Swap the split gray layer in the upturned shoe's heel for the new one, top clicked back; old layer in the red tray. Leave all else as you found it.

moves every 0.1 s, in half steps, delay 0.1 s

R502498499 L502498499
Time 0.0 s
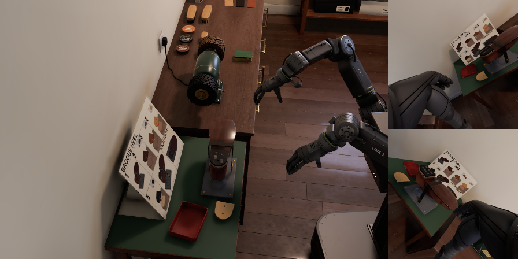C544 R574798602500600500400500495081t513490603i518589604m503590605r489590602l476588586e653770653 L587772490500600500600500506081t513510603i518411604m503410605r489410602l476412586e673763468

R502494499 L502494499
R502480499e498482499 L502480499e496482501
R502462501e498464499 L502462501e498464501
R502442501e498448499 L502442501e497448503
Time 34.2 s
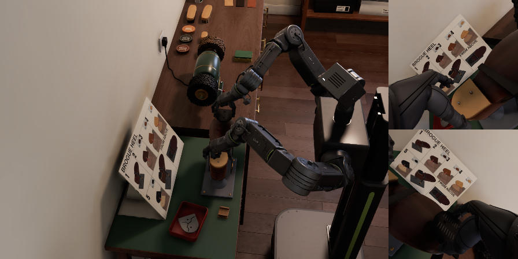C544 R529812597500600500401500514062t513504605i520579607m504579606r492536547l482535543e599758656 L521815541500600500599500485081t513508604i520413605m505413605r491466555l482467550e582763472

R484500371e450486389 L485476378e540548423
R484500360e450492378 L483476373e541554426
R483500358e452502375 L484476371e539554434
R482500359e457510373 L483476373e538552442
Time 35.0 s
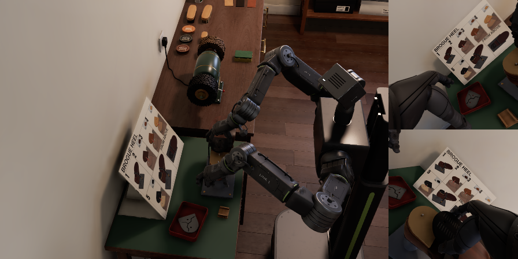C544 R523812554500600501401500514062t513504605i520579607m504579606r492536547l482535543e585758619 L515807500500600501599500485081t513508604i520413605m505413605r491466555l482467550e595779451

R496522453e467546464 L492486442
R500522480e478532484 L497492466
Re487518494 L500494485
R502506501
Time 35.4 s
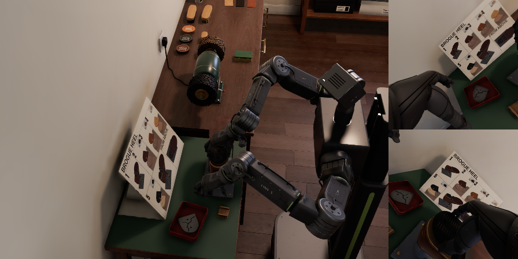C544 R522816546500600500401500514062t513504605i520579607m504579606r492536547l482535543e579766611 L514805490500600500599500485081t513508604i520413605m505413605r491466555l482467550e598782448

hold
hold
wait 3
L503498503
R503498503500502500500
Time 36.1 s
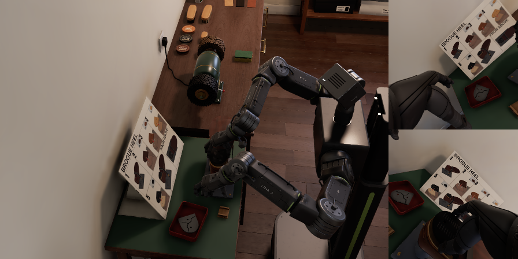C544 R522816545500600500401500514062t513504605i520579607m504579606r492536547l482535543e578767612 L514805490500600500599500485081t513508604i520413605m505413605r491466555l482467550e598783448

Rt501537492i498485501m501477496 L503498503
L503498503
hold
hold
R504500502500498500500
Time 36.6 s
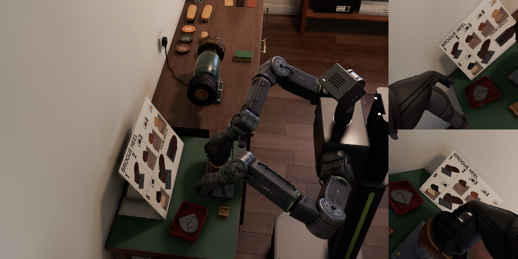C544 R522816546500600500401500515062t512504605i519579607m506579606r492536547l482535543e578767611 L514805490500600500599500485081t513508604i520413605m505413605r491466555l482467550e598782448

R506502502500496500500
R506504502
R506508502e491514505
R504508502e488520503
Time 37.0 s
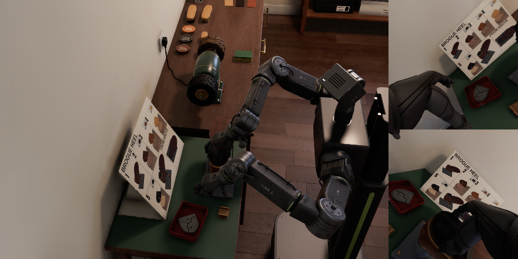C544 R522817546500600500401500514062t512504605i519579607m506579606r492536547l482535543e578767612 L514805490500600500599500485081t513508604i520413605m505413605r491466555l482467550e598782448

R504508502e485522504
hold
R502504501
hold
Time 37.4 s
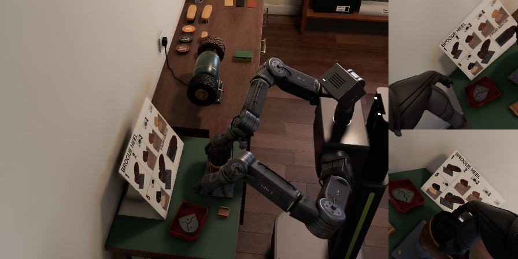C544 R522818546500600500401500513062t512504605i519579607m506579606r492536547l482535543e576770613 L513805490500600500599500485081t513508604i520413605m505413605r491466555l482467550e598782448

hold
hold
R503500503t502529496i499489501m500482498
R503502503t500510500i500496501m500494500
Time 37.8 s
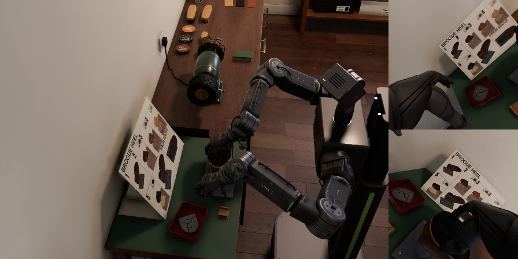C544 R522819546500600500401500513062t512504605i519579607m506579606r492536547l482535543e576770613 L514805490500600500599500485081t513508604i520413605m505413605r491466555l482467550e598782448

Rt500499500i500501500m500501500
Rt500499500i500501500m500501500
Rt500499500i500501500m500502500
Rt500499500i500502500m500502500
Rt500495499i500502499m500506500r500499501l500500501
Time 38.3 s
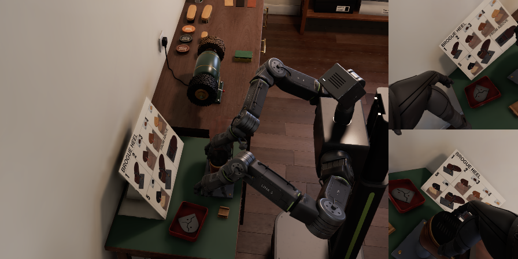C544 R522819546500600500401500513068t512501605i520582607m506581606r492536547l482535543e576770613 L514805490500600500599500485081t513508604i520413605m505413605r491466555l482467550e598782448

Rt500489499i500505499m500508500l501498502
R502492501t500491500i500508498m500505500r500500504l500499503
R504486502t500496500i500509497m500501500r500499504l501498504
R504480502i500505498m500497499r500499506l500499505
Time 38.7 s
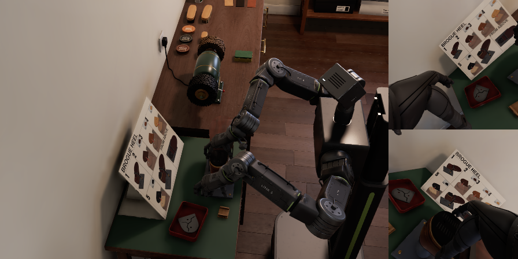C544 R522819546500600500401500513081t512491604i520586605m506588606r492535549l482533545e576770613 L514805490500600500599500485081t513508604i520413605m505413605r491466555l482467550e598782448

R504480502500502500500t500505501i500497501m500498500r500499506l500500505
R502482501t500509500i500489501m500494500l500500503
R502488501t500512500i500485501m500489500r500500502
Rt500511500i500488500m500488500
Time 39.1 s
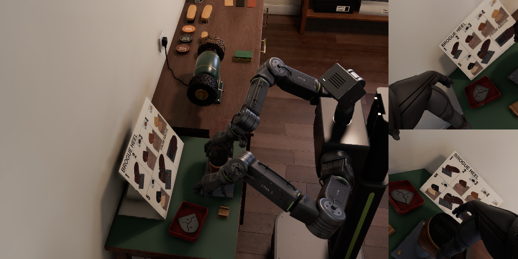C544 R522816546500600500401500514072t513499605i520582606m506583605r492534556l482533550e576769613 L514805490500600500599500485081t513508604i520413605m505413605r491466555l482467550e598782448

Rt500503500i501500500m500498500
Rt501516499i500493500m500492499r500500498l500500499
R504500502t500502500i500497500m500496500r499500500l501500500
R504504502t501513499i499493500m500493499r500500499l500500499
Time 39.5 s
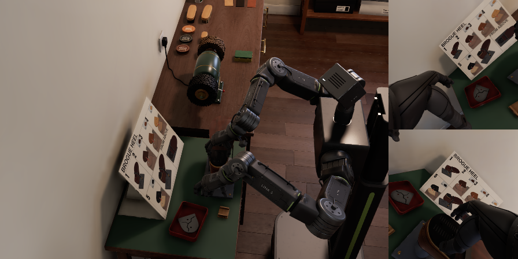C544 R522815546500600500401500514050t513511605i520573606m506573605r492534555l482533550e577769613 L514805490500600500599500485081t513508604i520413605m505413605r491466555l482467550e598782448

R503508503t500494500i500501500m500500501r500500501l500500501
R501514503i500501500m500501500
R501518503
R502522501
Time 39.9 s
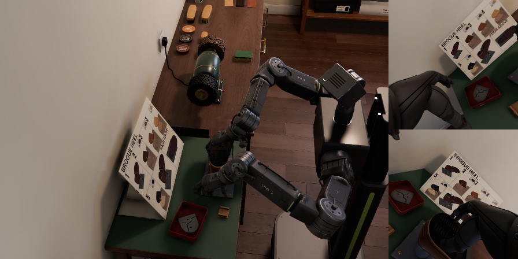C544 R522816546500600500401500514049t513509605i520570606m506570605r492534555l482533550e576769613 L514805490500600500599500485081t513508604i520413605m505413605r491466555l482467550e598782448

R502524501500500500500t500497500
R501526503
R501528503m500502501
Rt500496500i501502500
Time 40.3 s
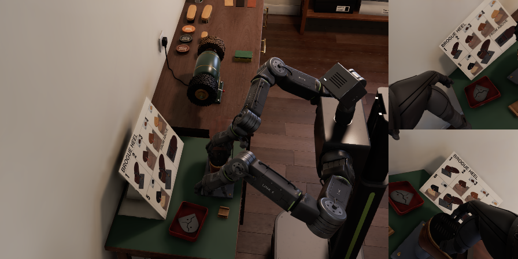C544 R522817546498600499401498514050t513509604i520571605m506571605r492534556l482533551e576770613 L514805490500600500599500485081t513508604i520413605m505413605r491466555l482467550e598782448

R501524503
R501512503t499496500
R501500503t499495500
R501488503m499502502
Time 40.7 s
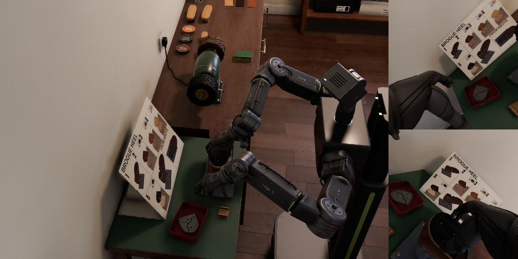C544 R522817546498600500401498514050t513508604i520571605m506571604r492534556l482533551e576770613 L514805490500600500599500485081t513508604i520413605m505413605r491466555l482467550e598782448

R502480501
R504480502t500501500i500501500
Ri499499500m500500499
Rt500503500m500499499
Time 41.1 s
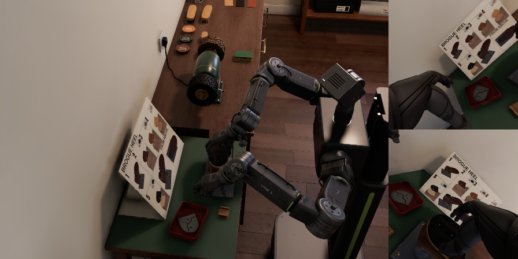C544 R522815546500600500401500514056t512505604i520573605m505573606r492534556l482533551e577769613 L513805490500600500599500485081t513508604i520413605m505413605r491466555l482467550e598782448

hold
R501498503t500501500
hold
R501490503t500494500i500506500m500505500
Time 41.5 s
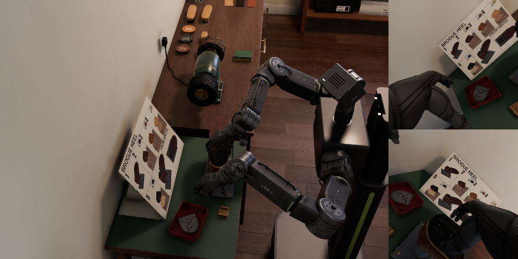C544 R522814546500600500401500514053t512507604i520572605m505572605r492534556l482533551e577769613 L513805490500600500599500485081t513508604i520413605m505413605r491466555l482467550e598782448

R504478502t500489500i500511500m500511500
R506462511t500484499i500515499m500516500e513480501
R513452530i500512499m500513500e521468518
R523448558e534452547
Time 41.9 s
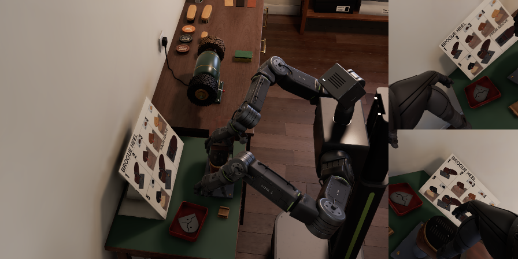C544 R523810546500600500401500514079t512494604i520585605m505585606r492534556l482533551e577768613 L513805490500600500599500485081t513508604i520413605m505413605r491466555l482467550e598782448

R535452591e553436575
R542458610e569428587
R544464615e577430585
R539470597e571444568
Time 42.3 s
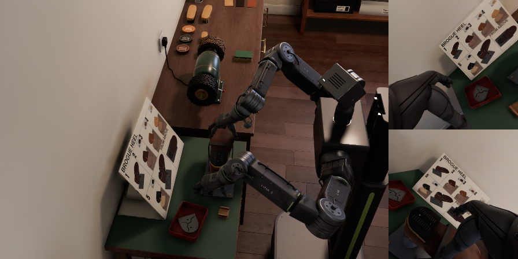C544 R527803560499600500401499514081t512490603i520589604m505590606r492534556l482533551e585758623 L514805490500600500599500485081t513508604i520413605m505413605r491466555l482467550e598783448

R530478572e554462547
R518486545e535478526
R509494524
hold
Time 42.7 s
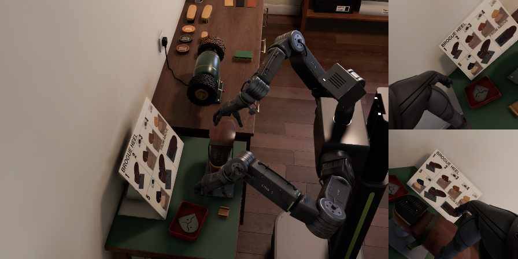C544 R532800571499600500401499514081t512490603i520589604m505590606r492534556l482533551e595750633 L514805490500600500599500485081t513508604i520413605m505413605r491466555l482467550e598783448

hold
R503498503
hold
hold
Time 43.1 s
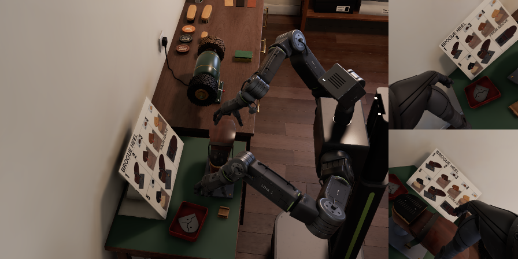C544 R532800572500600500401500514081t512490603i520589604m505590606r492534556l482533551e596750634 L514805490500600500599500485081t513508604i520413605m505413605r491466555l482467550e598783448

hold
hold
hold
hold
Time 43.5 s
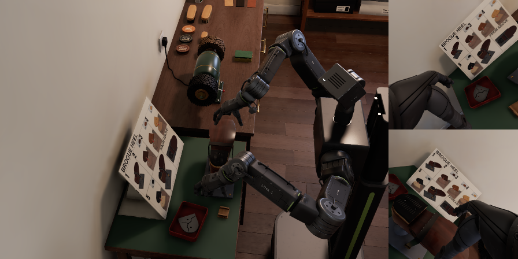C544 R532800572500600500401500514081t512490603i520589604m505590606r492534556l482533551e596750634 L514805490500600500599500485081t513508604i520413605m505413605r491466555l482467550e598783448

done
